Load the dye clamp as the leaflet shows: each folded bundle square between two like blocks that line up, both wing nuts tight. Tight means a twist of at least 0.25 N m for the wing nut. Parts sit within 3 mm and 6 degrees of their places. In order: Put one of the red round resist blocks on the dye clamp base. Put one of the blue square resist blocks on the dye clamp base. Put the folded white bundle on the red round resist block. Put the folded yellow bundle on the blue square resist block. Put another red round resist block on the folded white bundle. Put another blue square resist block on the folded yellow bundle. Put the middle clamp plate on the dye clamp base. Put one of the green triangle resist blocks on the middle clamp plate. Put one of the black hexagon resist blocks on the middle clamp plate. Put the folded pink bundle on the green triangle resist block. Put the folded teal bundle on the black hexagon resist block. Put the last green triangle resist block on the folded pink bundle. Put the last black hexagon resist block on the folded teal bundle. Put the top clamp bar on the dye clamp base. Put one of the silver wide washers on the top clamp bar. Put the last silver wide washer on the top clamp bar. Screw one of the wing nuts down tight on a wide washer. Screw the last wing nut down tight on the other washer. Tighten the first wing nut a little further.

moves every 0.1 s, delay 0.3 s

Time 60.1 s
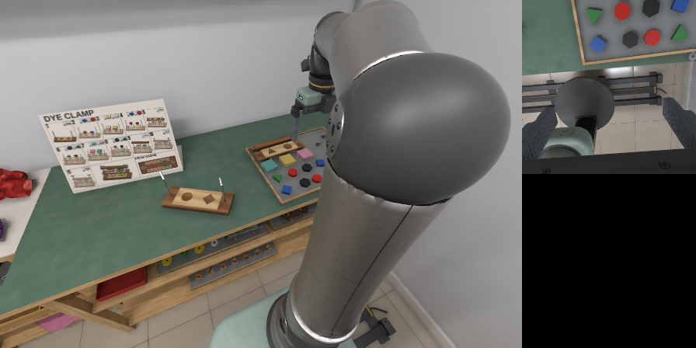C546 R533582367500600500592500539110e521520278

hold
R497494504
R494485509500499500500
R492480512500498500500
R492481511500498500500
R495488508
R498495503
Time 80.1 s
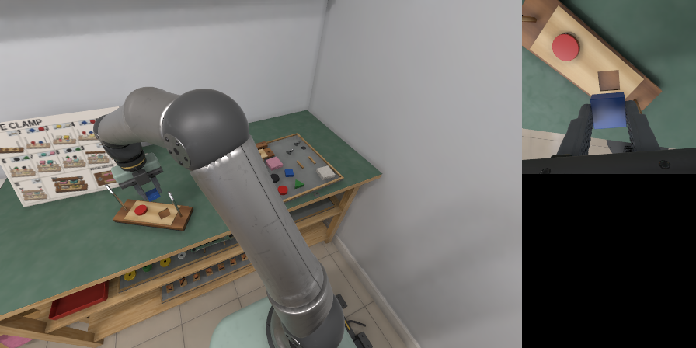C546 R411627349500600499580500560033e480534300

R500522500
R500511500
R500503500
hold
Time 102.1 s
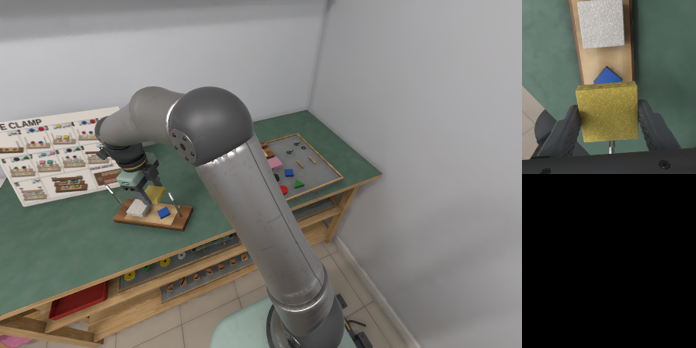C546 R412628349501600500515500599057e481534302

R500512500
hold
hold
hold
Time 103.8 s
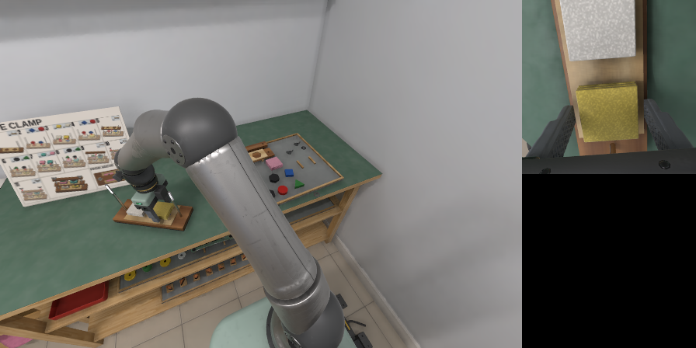C546 R411647349500600500514500599071e475540307

R500477500
R500463501
R500454501
R502451500
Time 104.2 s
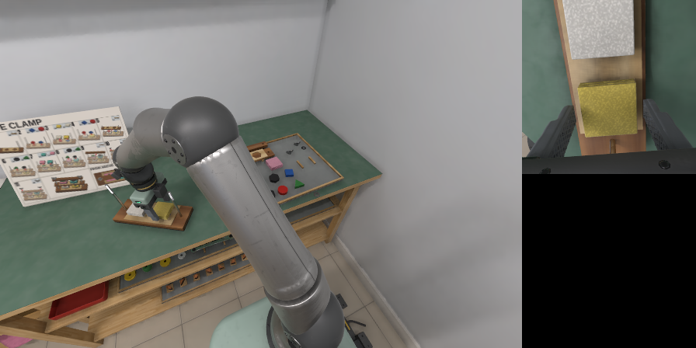C546 R411644349500600500514500599070e476539306

R506452501
R520459505500501500500
R534471508500502500500
R544485511500502500500
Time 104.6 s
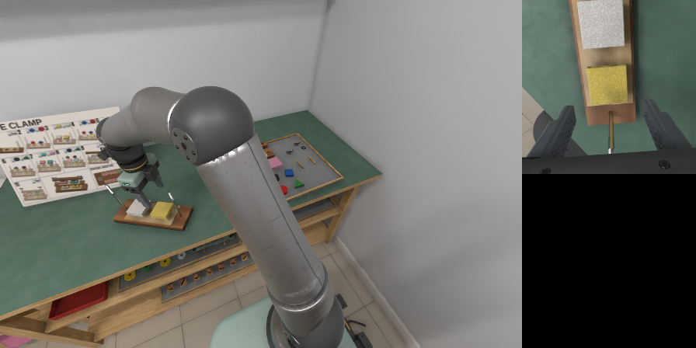C546 R412623349500600500514500599070e482534302

R548496512500503500500
R550501513500503500500
R550504512500503499500
R549506512499503499500
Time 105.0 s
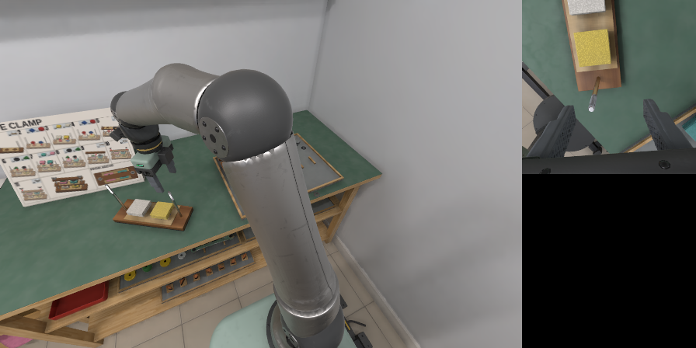C546 R428613353500600500517500599070e492528296

R549507512499503500500
R549509513500502500500
R549510512500502499500
R549511512500503500500
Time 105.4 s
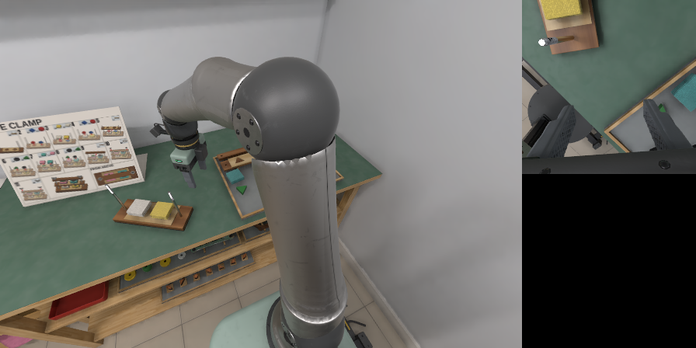C546 R450615358500600500522500598070e502524292

R549511512500503500500
R548510512500503500500
R548511512500503499500
R549511512501503499500
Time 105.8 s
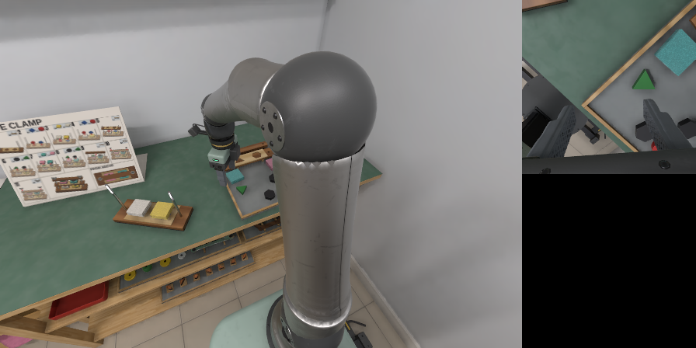C546 R473619363499600500526500597070e508523290

R549511512500502500500
R549510512500502500500
R548510512500503499500
R546510512500503500500
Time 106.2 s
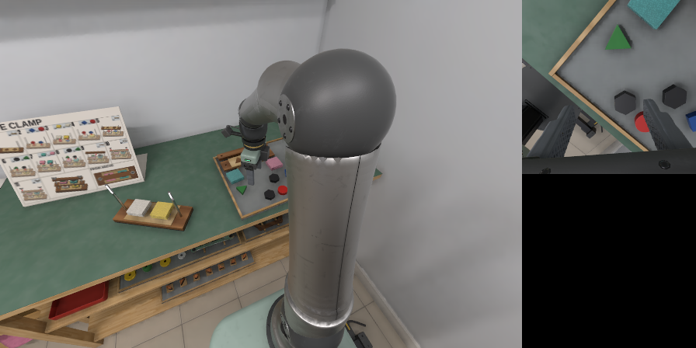C546 R494624368500600500530500595070e513522291

R542511511500502500500
R528514507
R513515503501501499500
R504510501
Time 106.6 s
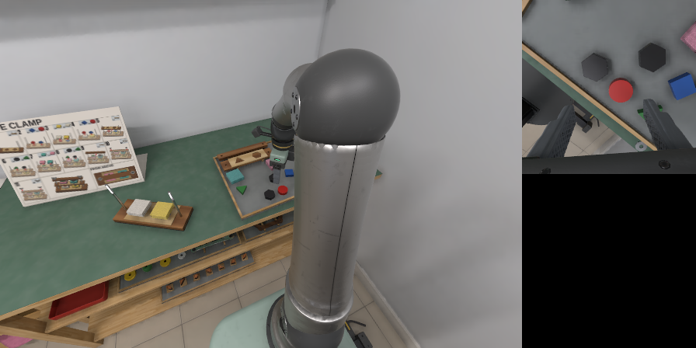C546 R515629374499600499533501594070e516524295

hold
R500500500500500500500
hold
R499502500500500500484
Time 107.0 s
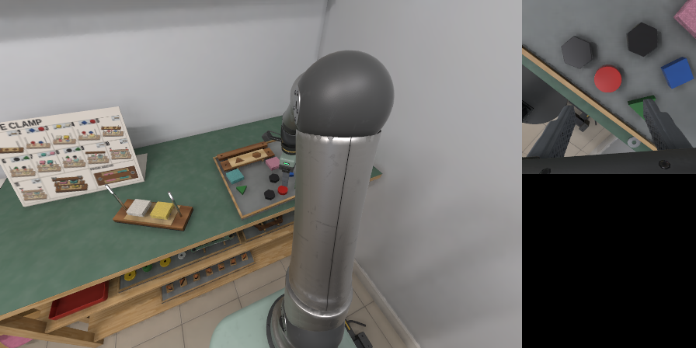C546 R521634375500600500534500594070e517525300

R497511501
R495523501
R494533502
R494537502
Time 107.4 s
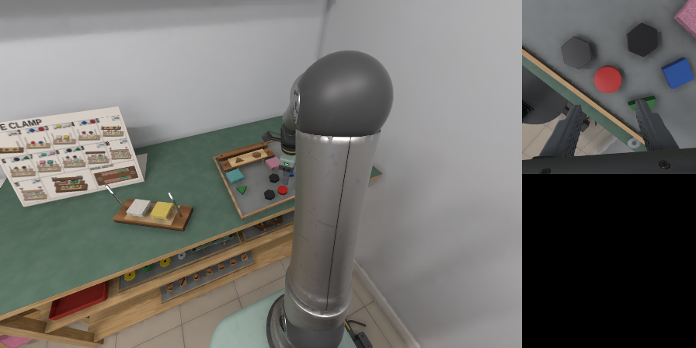C546 R521635375500600500534500594054e517525300

R496532501
R499523500
R500511500
R500503500
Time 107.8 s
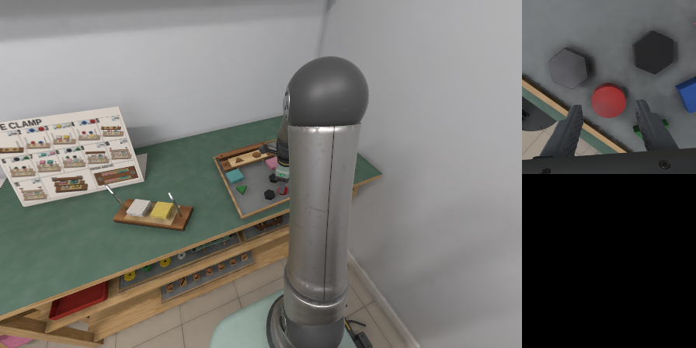C546 R519647376500600500534500594054e516529308

hold
hold
R500500500500500500476
hold
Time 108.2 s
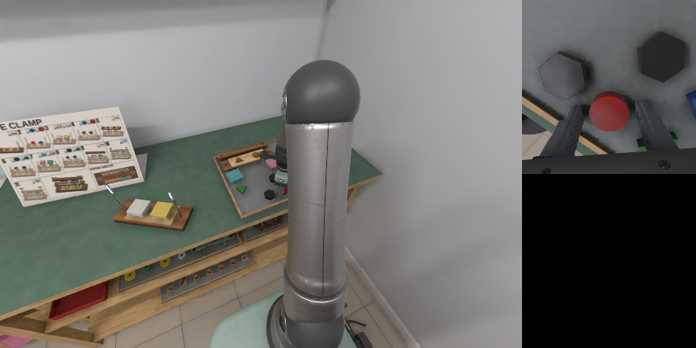C546 R518654376500600500534500594054e516531312

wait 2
R500499500
R500491500
R500482500500500500490
R500475500
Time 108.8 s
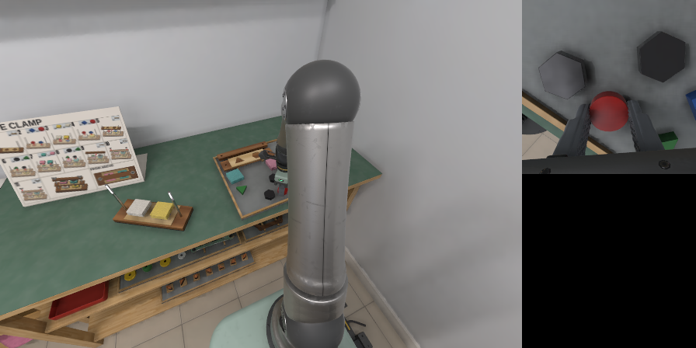C546 R518654376500600500534500594038e516531312

R500472501
R500476500
R500483500
R500491500
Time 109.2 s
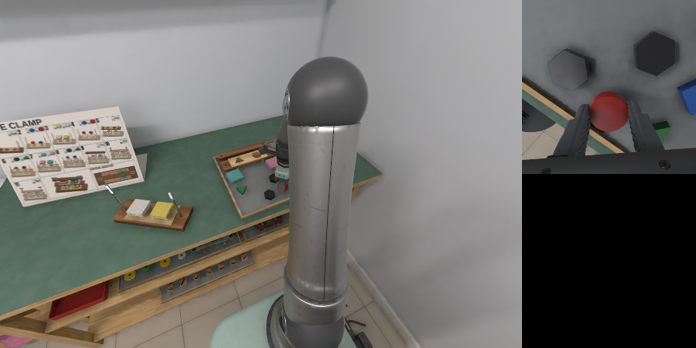C546 R518647376500600500534500594038e516528308

hold
hold
hold
hold
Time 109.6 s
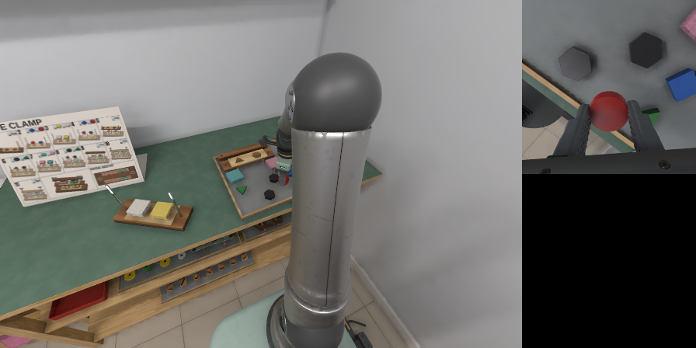C546 R518639376500600500534500594038e516526303

R490496498
R477492496500499500500
R466488493500498500500
R458485492500498500500
R454484491500498500500
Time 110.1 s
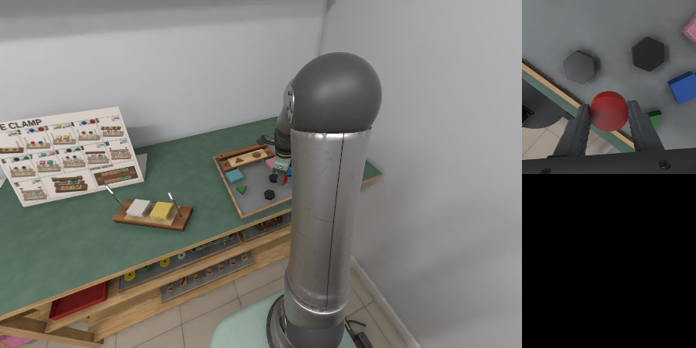C546 R515637375500600500534500594038e516526302

R452484490499498500500
R452484490500498500500
R452483491500498501500
R453483491500498501500
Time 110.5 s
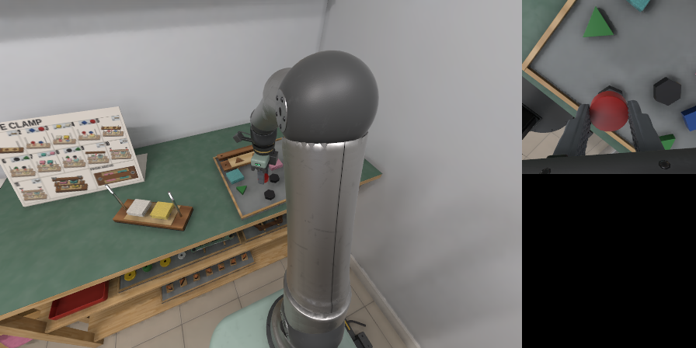C546 R496631372500600500531500595038e512524297

R452483491500497500500
R452484491
R453484491500498500500
R453485490500497501500
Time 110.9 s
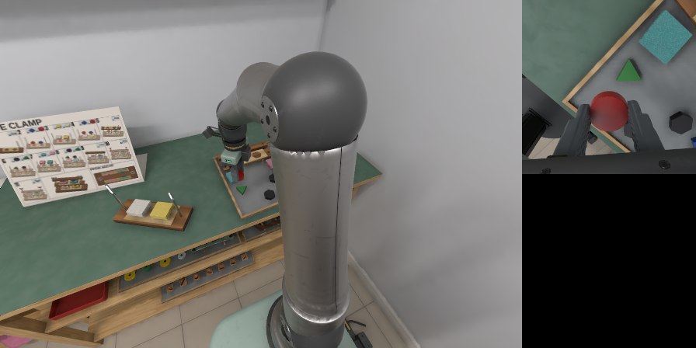C546 R475623368500600500528500596038e508524294

R452487490
R451489491499498500500
R450490491500497500500
R450493490
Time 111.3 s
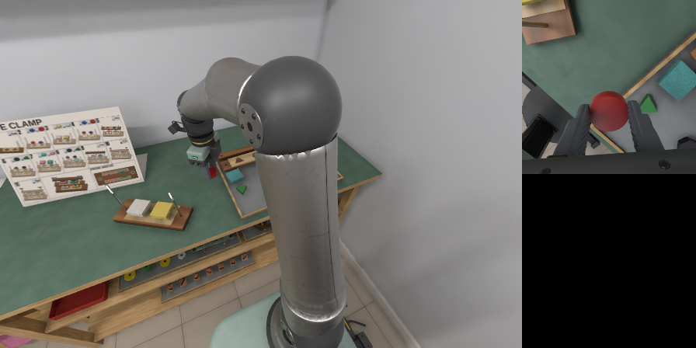C546 R453616364500600500525500597038e503525294

R450495490500498500500e474511507
R450497491500497500500
R450499490
R450500490500498501500
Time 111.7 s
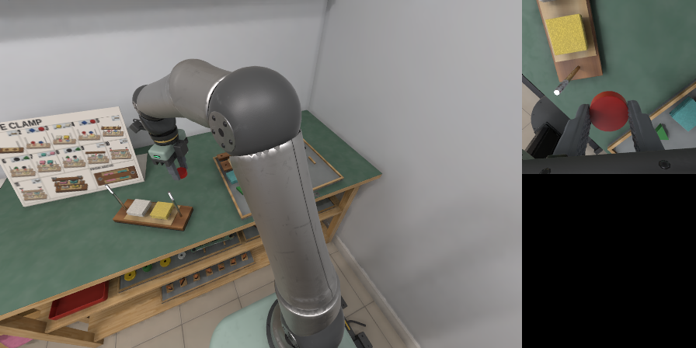C546 R431612359500600500522500598038e495528298

R450501490500497501500
R452506490
R456513491500498500500
R468525494
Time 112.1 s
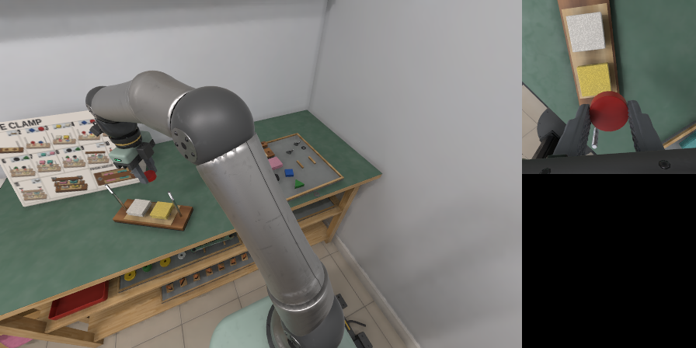C546 R408612355500600500518500598038e482534302

R481535497500499501500
R491539499
R497539499
R501532500
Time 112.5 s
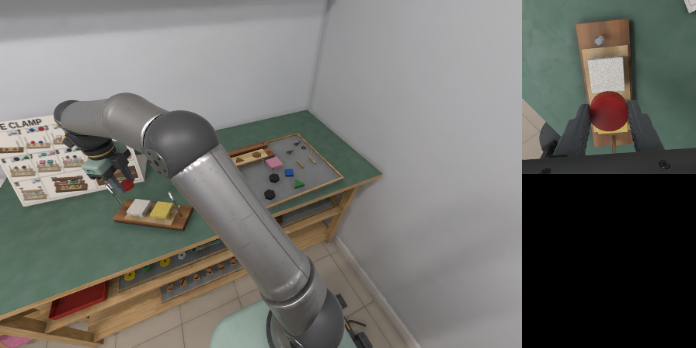C546 R392620352500600500515500599038e469544306

R501522500
R500511500
R500503500
hold
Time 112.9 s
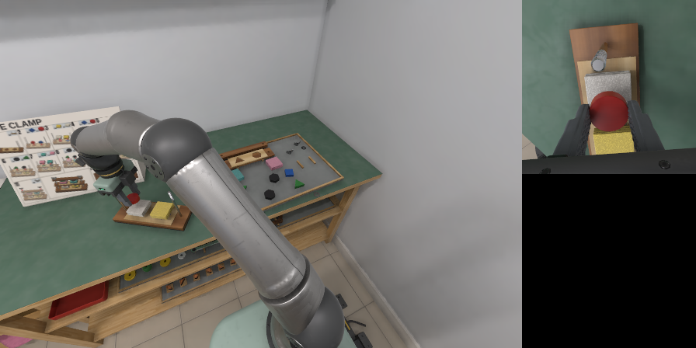C546 R390635352500600500515500599038e465548308

hold
R500506500
R501513500
R501514500
R500510500
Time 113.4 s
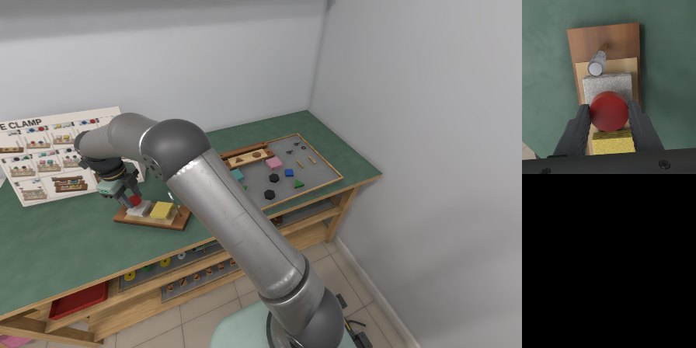C546 R390637352499600500515500599038e464549309

R500506500
hold
hold
R500500500500500500514
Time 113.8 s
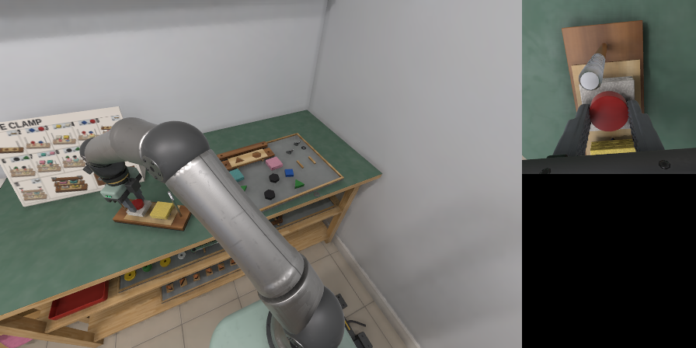C546 R390643352500600500515500599038e464550310

hold
hold
hold
R500498500
R500488500
